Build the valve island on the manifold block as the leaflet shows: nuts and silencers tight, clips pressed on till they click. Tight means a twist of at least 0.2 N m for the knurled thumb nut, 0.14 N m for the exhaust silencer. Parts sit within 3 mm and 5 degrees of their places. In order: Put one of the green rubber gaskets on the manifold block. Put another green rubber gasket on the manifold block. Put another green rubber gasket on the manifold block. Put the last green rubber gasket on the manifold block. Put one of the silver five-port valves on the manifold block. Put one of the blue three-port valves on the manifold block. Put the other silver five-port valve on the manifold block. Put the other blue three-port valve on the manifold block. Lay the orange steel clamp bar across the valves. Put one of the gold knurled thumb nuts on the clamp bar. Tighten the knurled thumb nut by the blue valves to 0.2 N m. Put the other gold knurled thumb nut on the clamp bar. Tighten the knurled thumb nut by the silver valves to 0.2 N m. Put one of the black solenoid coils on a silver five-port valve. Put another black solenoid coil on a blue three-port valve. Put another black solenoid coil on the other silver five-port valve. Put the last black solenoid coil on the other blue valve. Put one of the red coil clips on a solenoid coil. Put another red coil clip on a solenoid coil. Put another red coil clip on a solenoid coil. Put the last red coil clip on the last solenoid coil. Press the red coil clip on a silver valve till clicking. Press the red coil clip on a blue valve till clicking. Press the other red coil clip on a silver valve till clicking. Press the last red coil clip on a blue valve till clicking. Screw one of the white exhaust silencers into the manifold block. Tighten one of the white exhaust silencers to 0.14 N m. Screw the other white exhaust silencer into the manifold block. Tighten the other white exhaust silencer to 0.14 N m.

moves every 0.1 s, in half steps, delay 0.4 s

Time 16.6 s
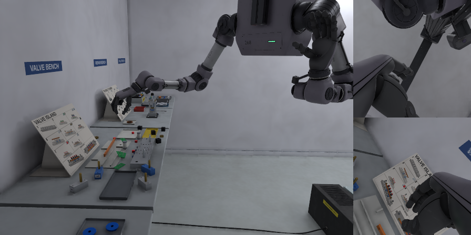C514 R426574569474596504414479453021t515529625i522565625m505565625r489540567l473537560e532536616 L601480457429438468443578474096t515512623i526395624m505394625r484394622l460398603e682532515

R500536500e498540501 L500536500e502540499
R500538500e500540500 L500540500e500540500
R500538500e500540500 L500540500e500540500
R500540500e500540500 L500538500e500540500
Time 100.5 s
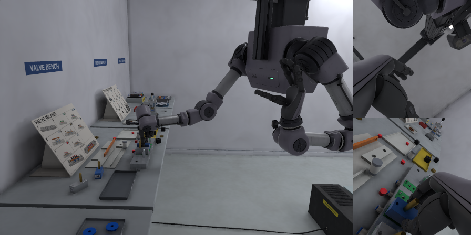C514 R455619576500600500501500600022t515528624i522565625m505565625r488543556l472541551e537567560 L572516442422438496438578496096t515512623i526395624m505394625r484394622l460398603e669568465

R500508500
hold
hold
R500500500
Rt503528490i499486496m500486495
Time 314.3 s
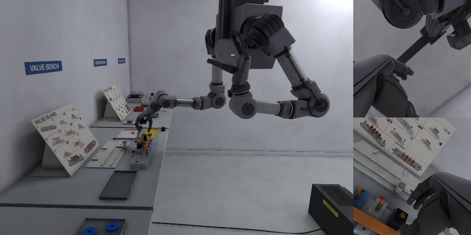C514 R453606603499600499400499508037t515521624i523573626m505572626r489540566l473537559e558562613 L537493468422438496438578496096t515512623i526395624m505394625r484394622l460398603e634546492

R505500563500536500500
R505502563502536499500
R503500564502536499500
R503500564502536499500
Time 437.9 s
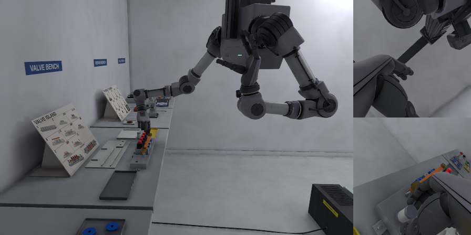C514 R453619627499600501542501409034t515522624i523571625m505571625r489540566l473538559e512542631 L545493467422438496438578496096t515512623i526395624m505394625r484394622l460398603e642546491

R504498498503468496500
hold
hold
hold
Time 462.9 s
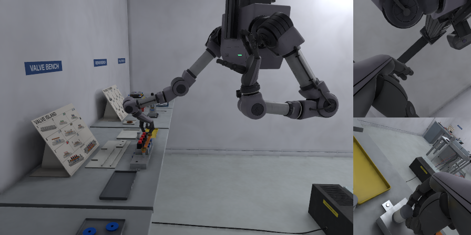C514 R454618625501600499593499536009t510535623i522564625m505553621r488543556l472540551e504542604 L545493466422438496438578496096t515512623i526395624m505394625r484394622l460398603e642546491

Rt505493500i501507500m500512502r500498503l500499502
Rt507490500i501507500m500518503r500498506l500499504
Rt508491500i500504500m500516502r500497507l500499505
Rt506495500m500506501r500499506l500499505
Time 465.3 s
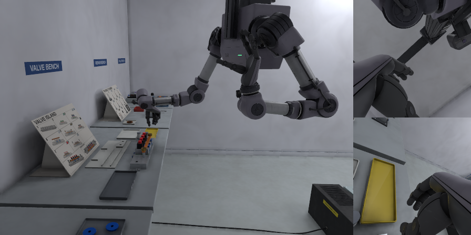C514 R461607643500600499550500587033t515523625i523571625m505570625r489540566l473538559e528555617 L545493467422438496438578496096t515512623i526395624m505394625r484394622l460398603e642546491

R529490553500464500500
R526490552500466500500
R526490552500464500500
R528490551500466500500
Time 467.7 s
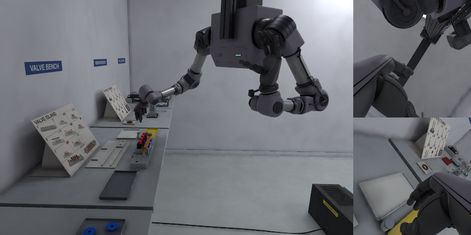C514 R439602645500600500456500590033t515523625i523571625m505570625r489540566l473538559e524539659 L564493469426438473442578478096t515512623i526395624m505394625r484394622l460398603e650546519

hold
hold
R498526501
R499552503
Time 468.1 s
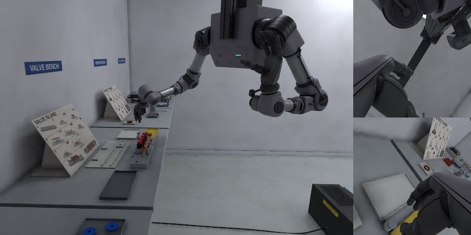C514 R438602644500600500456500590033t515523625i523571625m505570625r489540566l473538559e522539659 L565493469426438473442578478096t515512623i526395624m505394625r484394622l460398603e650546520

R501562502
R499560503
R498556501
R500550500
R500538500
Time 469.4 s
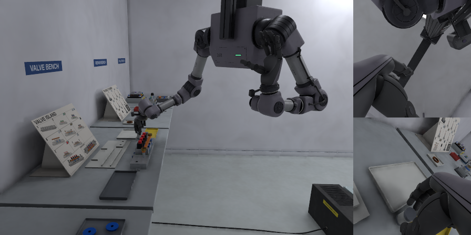C514 R438624645500600500455500590033t515523625i523571625m505570625r489540566l473538559e525550644 L565493469426438473442578478096t515512623i526395624m505394625r484394622l460398603e650546520

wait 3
Rt500504500i500497500m500496500
Rt500505500i500496500m500495500
Rt500505500i500496500m500495500
Rt500505500i500496500m500495500
Rt500505500i500496500m500495500
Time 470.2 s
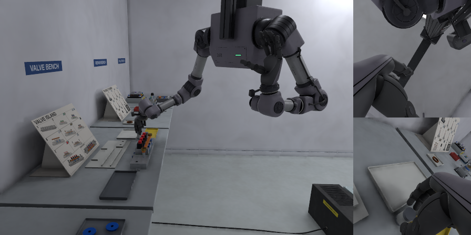C514 R438624645500600500456500590033t515523625i523571625m505570625r489540566l473538559e525550645 L565493469426438473442578478096t515512623i526395624m505394625r484394622l460398603e650546520

Ri500496500m500495500
Rt500501499i500501500m500499499
Rt500509497i500497499m500496498r500500499
Rt501517495i500494498m500493497r500500497l500500497
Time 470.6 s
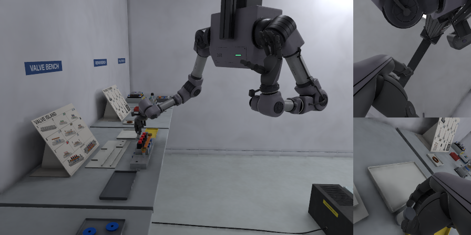C514 R438624645500600500456500590022t515528625i522566625m505565625r489540566l473538559e525550645 L565493469426438473442578478096t515512623i526395624m505394625r484394622l460398603e650546520

Rt502521493i499490497m500490496
Rr500500497
Rm500489495r500500497l500500498
Rt502518494i499490497l500500498
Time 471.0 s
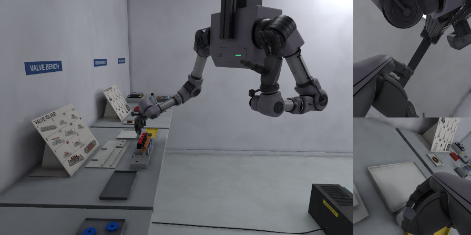C514 R438624645500600500456500590020t515529624i522565625m505563625r489540566l473538559e525550645 L565493469426438473442578478096t515512623i526395624m505394625r484394622l460398603e650546520

Rr500500497l500500498
hold
R500492500m500490496r500501497l500501498
R500478500
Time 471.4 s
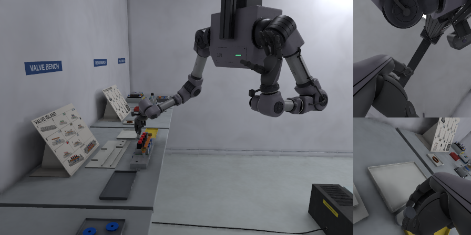C514 R438624645500600500456500590017t515532624i522565625m505563625r489540562l473538556e525550645 L565493469426438473442578478096t515512623i526395624m505394625r484394622l460398603e650546520

R499466498500494500500
R500462496500484500500r500501498l500501498
R501468493500474500500
R499480489500468500500
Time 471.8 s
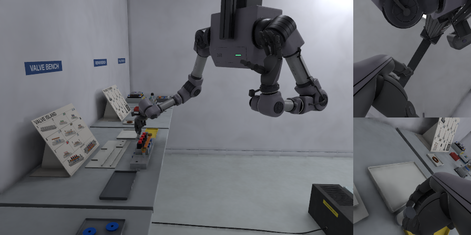C514 R438623645500600500456500590017t515531624i522565625m505562625r489540559l473538554e525550645 L565493469426438473442578478096t515512623i526395624m505394625r484394622l460398603e650546520

R498488488500464500500r500501499l500501499
R499492489500462500500
R500492488500464500500
R500490488500464500500
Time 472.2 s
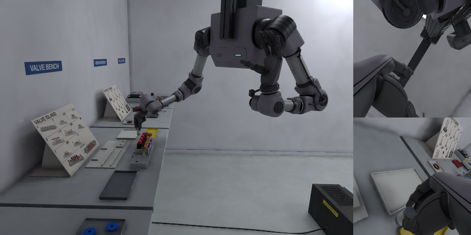C514 R438616644500600500446500584017t515531624i522565625m505562625r488542556l472539552e527546652 L565493469426438473442578478096t515512623i526395624m505394625r484394622l460398603e650546520

R499490489498464501500
R499492489497464499500
R499492489499464498500
R499490489500464500500
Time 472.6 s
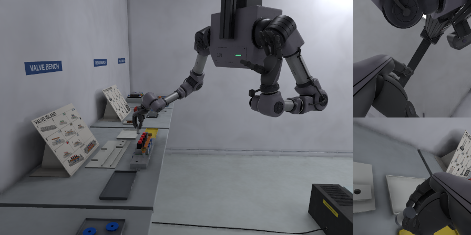C514 R438613641500600501425500566017t515531624i522565625m505562625r488543555l472540551e529542658 L565493469426438473442578478096t515512623i526395624m505394625r484394622l460398603e650546520

R499490489498464501500
R499490489498466501500
R499492489500464500500
R500492488500464500500
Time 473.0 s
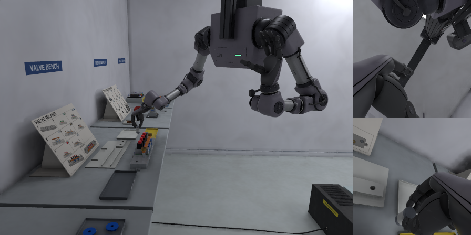C514 R438611639500600500409500543017t515531624i522565625m505562625r488543555l472540551e529536664 L565493469426438473442578478096t515512623i526395624m505394625r484394622l460398603e650546520

R499490489498464501500
R499490489498464501500
R499490489500464500500
R499492489499464498500
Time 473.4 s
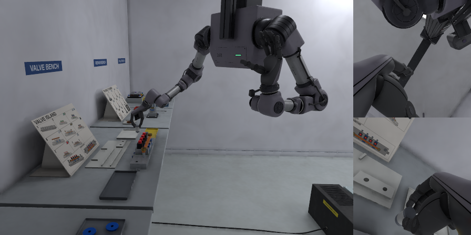C514 R438609636500600500401500516017t515531624i522565625m505562625r488543555l472540551e528529670 L565493469426438473442578478096t515512623i526395624m505394625r484394622l460398603e650546520

R499492489499464498500
R499490489500464500500
R499490489500464500500
R499490489500464500500
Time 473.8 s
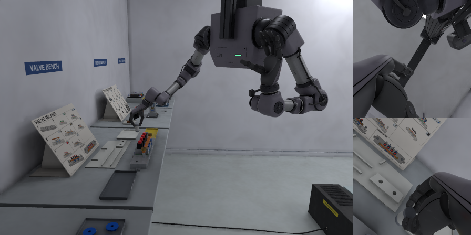C514 R437607634500600500401500488017t515531624i522565625m505562625r488543555l472540551e525521674 L565493469426438473442578478096t515512623i526395624m505394625r484394622l460398603e650546520

R498490488498464501500
R499490489500464500500
R500490488500464500500
R499492489499464498500
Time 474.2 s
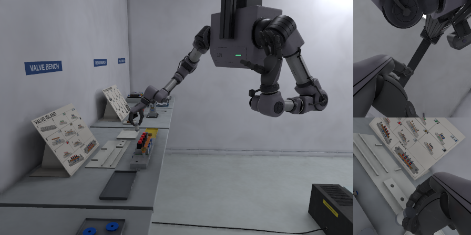C514 R437605631500600500408500461017t515531624i522565625m505562625r488543555l472540551e520515677 L565493469426438473442578478096t515512623i526395624m505394625r484394622l460398603e650546520

R499492489499464498500
R496490489500464500500
R499490489502464499500
R500490488502464499500
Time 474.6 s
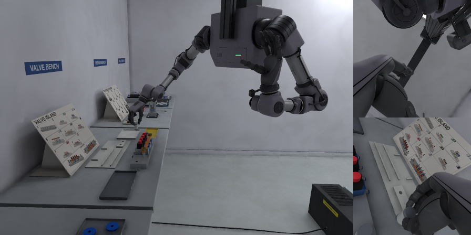C514 R437603629499600500422499437017t515531624i522565625m505562625r488543555l472540551e513508678 L565493469426438473442578478096t515512623i526395624m505394625r484394622l460398603e650546520

R500490488502464499500
R500490488499464498500
R500490488499462498500
R500490488500462500500
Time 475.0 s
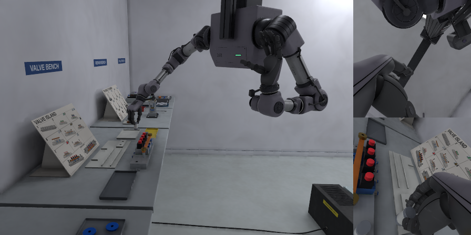C514 R437601626500600500442500419017t515531624i522565625m505562625r488543555l472540551e503500677 L565493469426438473442578478096t515512623i526395624m505394625r484394622l460398603e650546520

R500492488500464500500
R499492489499464498500
R498490488499464498500
R498490488500464500500
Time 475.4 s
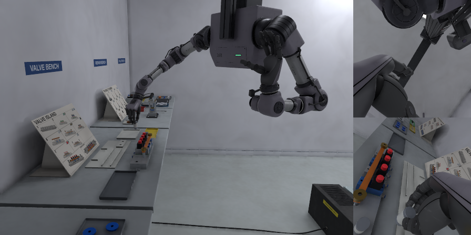C514 R437599624500600500467500406017t515531624i522565625m505562625r488543555l472540551e500501675 L565493469427438473442578478096t515512623i526395624m505394625r484394622l460398603e650546520

R499492489502464499500
R500492488502464499500
R500492488500464500500
R499492489500464500500
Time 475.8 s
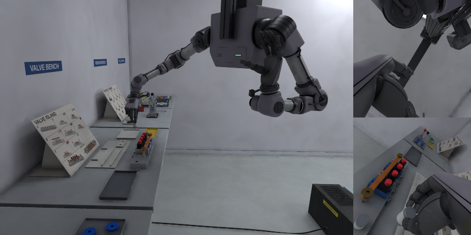C514 R436597621500600499495499400017t515531624i522565625m505562625r488543555l472540551e500509672 L565493469426438473442578478096t515512623i526395624m505394625r484394622l460398603e650546521

R499490489500464500500
R498490488500464500500
R499492489502466499500
R499492487502464499500
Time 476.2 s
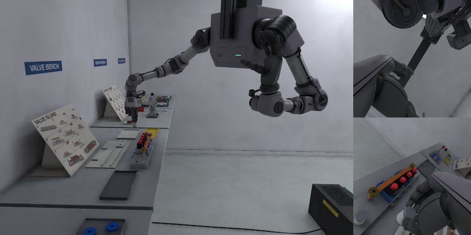C514 R436595619500600500522500403017t515531624i522565625m505562625r488543555l472540551e499517666 L565493469427438473442578478096t515512623i526395624m505394625r484394622l460398603e650546521

R499492489502464499500
R499490489500466500500
R499490489500464500500
R499492487502462499500
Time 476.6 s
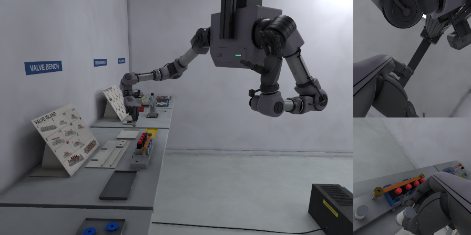C514 R436593616500600499548500412017t515531624i522565625m505562625r488543555l472540551e496525659 L565493469427438473442578478096t515512623i526395624m505394625r484394622l460398603e650546521

R499492487502466499500
R500494491500474500500
R498496496500482500500
R499498498502492499500
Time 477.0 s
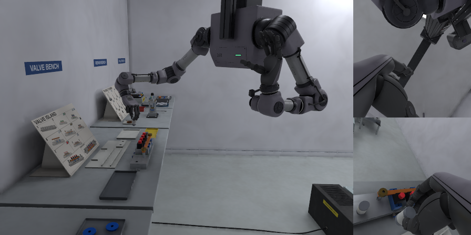C514 R436591614500600499570500429017t515531624i522565625m505562625r488543555l472540551e492530650 L565493469427438473442578478096t515512623i526395624m505394625r484394622l460398603e650546521

hold
hold
B500501500
B501508500
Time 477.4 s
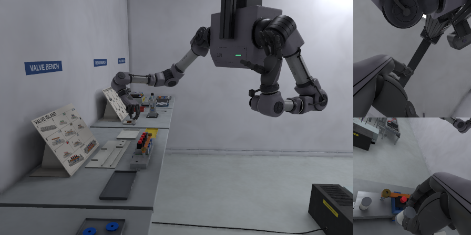C514 R436590612500600499583500445017t515531624i522565625m505562625r488543555l472540551e490534643 L565493469427438473442578478096t515512623i526395624m505394625r484394622l460398603e650546521

R501500497 B503521500
Rt501517495i499489497 B506536500
B508547500
B509554500
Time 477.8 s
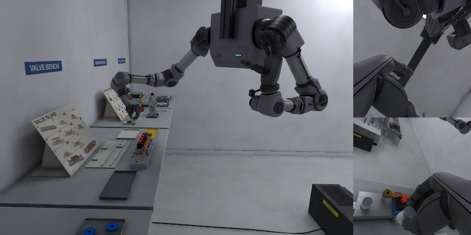C514 R436590612500600500584500446017t515531624i522565625m505562625r488543555l472540551e490534642 L565493469427438473442578478096t515512623i526395624m505394625r484394622l460398603e650546520

B509557500
Rt502519494i499491497 B508554500
B507548500
B506537500
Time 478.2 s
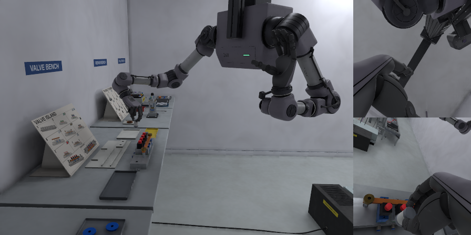C514 R443590596500600500584500446017t515531624i522564625m505562625r488543555l472540551e495534629 L571493453427438473442578478096t515512623i526395624m505394625r484394622l460398603e656546508

B504522500
B501508500
hold
hold
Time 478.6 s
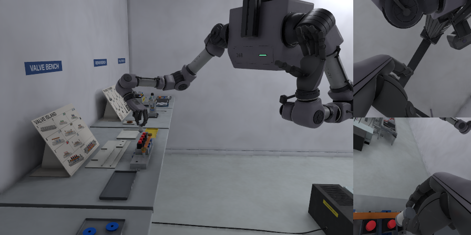C514 R453590574500600500584500446017t515530624i522563625m505562625r488543555l472540551e505534607 L581493432426438473442578478096t515512623i526395624m505394625r484394622l460398603e666546486

hold
hold
hold
R515510482501500502500
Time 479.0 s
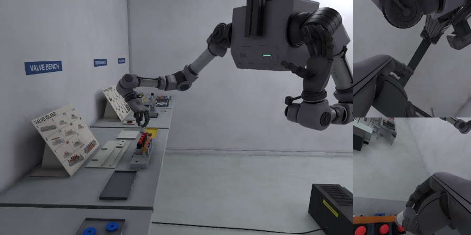C514 R454590572500600500584500446017t515530624i522563625m505562625r488543555l472540551e508534602 L583493429426438473442578478096t515512623i526395624m505394625r484394622l460398603e668546480

R532524459502500504500
R543534442502500504500
R538532431502500504500
R509522424
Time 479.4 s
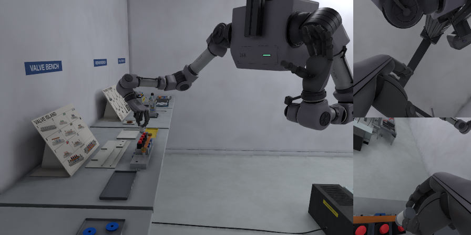C514 R454590571500600500584500446017t515530624i522563625m505562625r488543555l472540551e508534602 L582493429426438473442578478096t515512623i526395624m505394625r484394622l460398603e668546480

R480514422499500498500
R458508420498500496500
R452510426498500496500
R460534444
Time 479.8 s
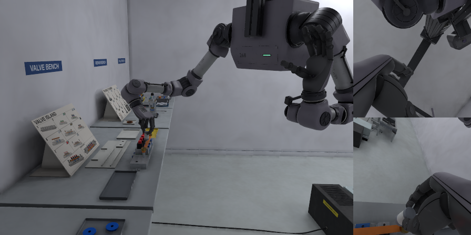C514 R462597558497600502584503446017t515530624i522563625m505562625r488543555l472540551e514542598 L583493429427438473442578478096t515512623i526395624m505394625r484394622l460398603e668546480

R474558466499500498500
R490562485
R497552495
R501530502
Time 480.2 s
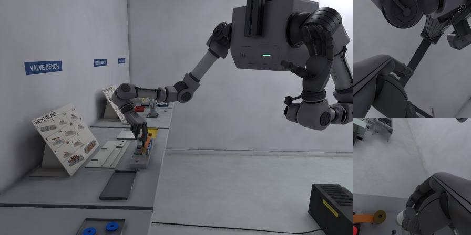C514 R453600541500600500584500446017t515530624i522563625m505562625r488543555l472540551e508546576 L583493429427438473442578478096t515512623i526395624m505394625r484394622l460398603e668546481

hold
hold
R498500501501500502500
hold
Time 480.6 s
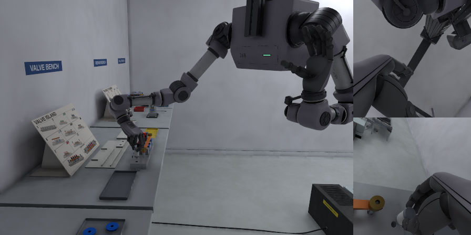C514 R452612538502600500584499446017t515530624i522563625m505562625r488543555l472540551e504544564 L583493429427438473442578478096t515512623i526395624m505394625r484394622l460398603e668546480

hold
hold
hold
hold
